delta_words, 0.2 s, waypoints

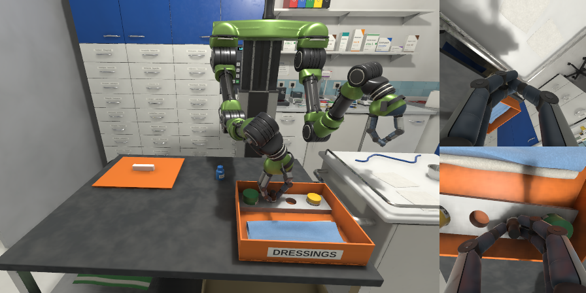R 178 395 528, -3 100 0, -98 -3 -18, 16, tips 0 -17 145, 12 17 146, -12 15 146. L 536 236 601, 3 98 -22, 62 -19 -76, 0, tips 0 0 140, 12 0 144, -12 4 142. Base. Camera 1318, 0 39 92, 100 -1 0

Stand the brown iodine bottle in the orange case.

R right 0 close 1t500500500i500501500 L right 0t500507503i500492503m500490504 B500500500
